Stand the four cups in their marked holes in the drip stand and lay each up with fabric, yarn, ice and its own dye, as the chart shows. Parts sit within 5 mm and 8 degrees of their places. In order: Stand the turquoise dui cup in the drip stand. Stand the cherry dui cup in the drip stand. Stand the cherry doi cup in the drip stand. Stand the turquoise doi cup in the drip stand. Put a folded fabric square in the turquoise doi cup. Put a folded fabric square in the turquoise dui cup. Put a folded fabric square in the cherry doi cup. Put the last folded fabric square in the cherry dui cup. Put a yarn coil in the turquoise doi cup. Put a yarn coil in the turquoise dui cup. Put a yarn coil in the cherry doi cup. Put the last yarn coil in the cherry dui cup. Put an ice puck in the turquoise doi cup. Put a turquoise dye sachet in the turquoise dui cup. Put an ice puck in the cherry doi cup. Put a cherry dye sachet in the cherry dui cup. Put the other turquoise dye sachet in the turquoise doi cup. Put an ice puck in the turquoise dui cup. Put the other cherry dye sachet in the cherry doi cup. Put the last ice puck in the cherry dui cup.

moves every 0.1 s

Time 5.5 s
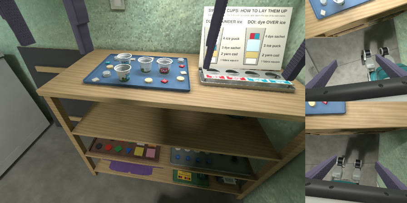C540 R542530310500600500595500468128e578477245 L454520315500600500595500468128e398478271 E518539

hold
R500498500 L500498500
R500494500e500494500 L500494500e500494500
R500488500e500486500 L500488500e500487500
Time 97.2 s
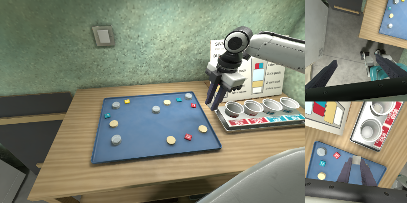C543 R561600352500600500530501405027e615538300 L405518257500600500588500547128e399476186 E472543

R546488503499514499500
R544497503500512500500
R537504503500509500500
R529507502500506499500
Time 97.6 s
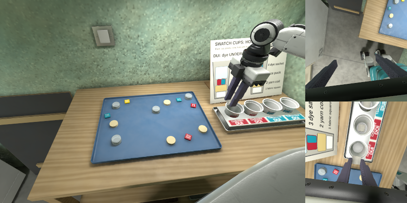C543 R580597353499600500513500401027e621535291 L405518257500600500588500547128e399476186 E472543

R518508502
R510507501
R504504500
hold
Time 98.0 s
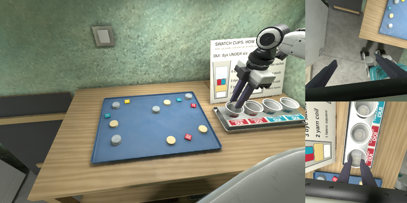C543 R585600354500600500510500401027e622534289 L405518257500600500588500547128e399476186 E472543

R500500500
hold
R500501500
R500504500
R500507500
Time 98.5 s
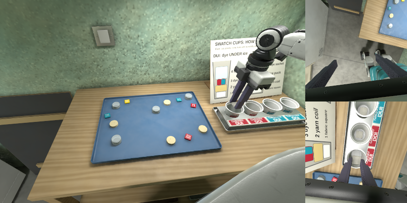C543 R585601354500600500510500401027e622534289 L405518257500600500588500547128e399476186 E472543

R500508500
R500507500500500500510
R500504500500500500505
hold
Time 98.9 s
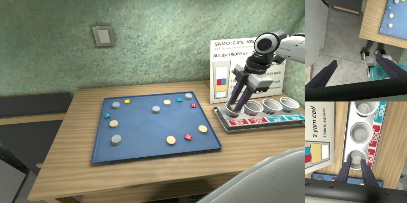C543 R585603354500600500510500401035e622534289 L405518257500600500588500547128e399476186 E472543

hold
hold
R500500500
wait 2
R497495500
R493491499
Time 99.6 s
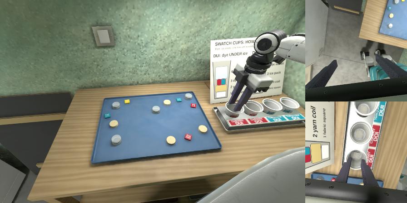C543 R585603354500600500510500401032e622534289 L405518257500600500588500547128e399476186 E472543

R482489498500498500500
R471489498500496500514
R458491497500490500500
R449493496500483500500
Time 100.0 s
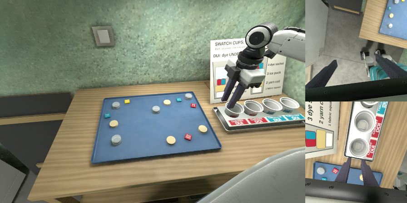C543 R573598353500600500518500402043e619536294 L405518257500600500588500547128e399476186 E472543

R442496495500478500500
R439499495500475501500e474507533
R439501495500473501500
R440501495500473500500
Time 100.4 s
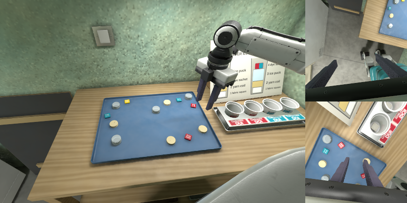C543 R550597351500600500548500412046e608540308 L405518257500600500588500547128e399476186 E472543

R442503495499472500500
R443503495500472501500
R445503495500472501500
R446504495500472500500
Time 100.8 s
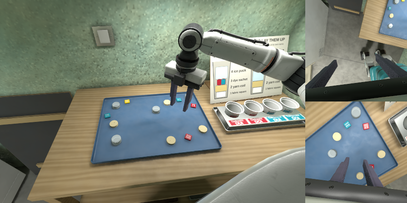C543 R522599349500600500583500444046e590544321 L405518257500600500588500547128e399476186 E472543

R445505496500472500500
R444506496500472501500e454502516
R443506495500472501500
R442506495501473501500
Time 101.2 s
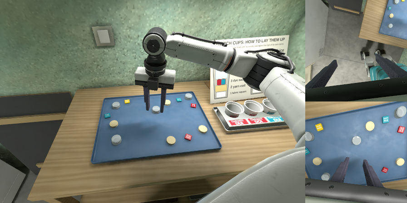C543 R501601347500600499598499478046e569546329 L405518257500600500588500547128e399476186 E472543

R441508495501473501500
R440509495500474501500
R444508496500477500500
R449508496501481501500
